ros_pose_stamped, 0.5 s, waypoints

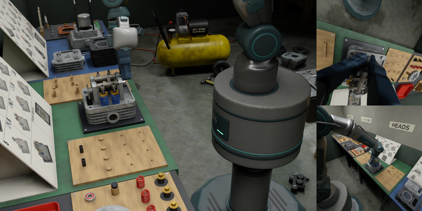R 491 -3 109, 0 31 -95, -1 95 31, 8. Base. Camera 668 1071 635, -22 -83 -51, -96 27 -4
pose: {position: {x: 0.4907, y: -0.0027, z: 0.1086}, orientation: {x: -0.003, y: 0.988, z: 0.155, w: 0.002}}
gripper: {position: 0.0083}
base: {forward: 0.0000, left: 0.0000, turn_left: 0.000}

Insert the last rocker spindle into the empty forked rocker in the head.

pose: {position: {x: 0.4905, y: -0.0028, z: 0.1085}, orientation: {x: -0.003, y: 0.988, z: 0.154, w: 0.004}}
gripper: {position: 0.0214}
base: {forward: 0.0000, left: -0.0001, turn_left: 0.000}
